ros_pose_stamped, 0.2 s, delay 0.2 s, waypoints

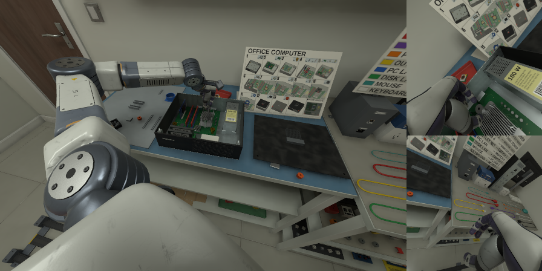R 423 -267 187, 0 0 -100, 100 0 0, 37, tips 15 20 124, 24 73 125, 6 73 125, -10 40 66, -22 39 60. L 536 453 75, 0 -1 -100, -97 -25 0, 12, tips 14 -28 124, 15 -67 125, 7 -43 74, -10 -40 66, -22 -39 59. Base. Head 45 48. Camera 105 57 509, 47 47 -74, 71 -70 0
right_pose: {position: {x: 0.4230, y: -0.2672, z: 0.1866}, orientation: {x: -0.707, y: -0.707, z: 0.002, w: 0.000}}
right_gripper: {position: 0.0374}
right_thumb: {thumb_x: 0.0145, thumb_y: 0.0204, thumb_z: 0.1240}
right_index: {index_x: 0.0239, index_y: 0.0726, index_z: 0.1252}
right_middle: {middle_x: 0.0064, middle_y: 0.0729, middle_z: 0.1251}
right_ring: {ring_x: -0.0099, ring_y: 0.0400, ring_z: 0.0660}
right_little: {little_x: -0.0216, little_y: 0.0390, little_z: 0.0596}
left_pose: {position: {x: 0.5362, y: 0.4531, z: 0.0753}, orientation: {x: 0.791, y: -0.612, z: 0.003, w: 0.004}}
left_gripper: {position: 0.0122}
left_thumb: {thumb_x: 0.0142, thumb_y: -0.0276, thumb_z: 0.1241}
left_index: {index_x: 0.0147, index_y: -0.0667, index_z: 0.1253}
left_middle: {middle_x: 0.0066, middle_y: -0.0429, middle_z: 0.0735}
left_ring: {ring_x: -0.0099, ring_y: -0.0405, ring_z: 0.0656}
left_little: {little_x: -0.0216, little_y: -0.0389, little_z: 0.0590}
base: {forward: 0.0000, left: 0.0000, turn_left: 0.000}
head: {pan: 0.790, tilt: 0.837}

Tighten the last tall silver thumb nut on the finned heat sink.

right_pose: {position: {x: 0.4221, y: -0.2688, z: 0.1863}, orientation: {x: -0.703, y: -0.711, z: 0.001, w: -0.002}}
right_thumb: {thumb_x: 0.0146, thumb_y: 0.0203, thumb_z: 0.1240}
right_index: {index_x: 0.0237, index_y: 0.0728, index_z: 0.1250}
right_middle: {middle_x: 0.0064, middle_y: 0.0731, middle_z: 0.1252}
right_ring: {ring_x: -0.0100, ring_y: 0.0402, ring_z: 0.0655}
right_little: {little_x: -0.0213, little_y: 0.0391, little_z: 0.0593}
left_pose: {position: {x: 0.5367, y: 0.4516, z: 0.0756}, orientation: {x: 0.980, y: -0.200, z: 0.000, w: 0.004}}
left_gripper: {position: 0.0131}
left_thumb: {thumb_x: 0.0158, thumb_y: -0.0263, thumb_z: 0.1243}
left_index: {index_x: 0.0145, index_y: -0.0663, index_z: 0.1252}
left_middle: {middle_x: 0.0065, middle_y: -0.0430, middle_z: 0.0738}
left_ring: {ring_x: -0.0099, ring_y: -0.0405, ring_z: 0.0658}
left_little: {little_x: -0.0213, little_y: -0.0389, little_z: 0.0587}
base: {forward: -0.0001, left: 0.0001, turn_left: 0.000}
head: {pan: 0.787, tilt: 0.837}
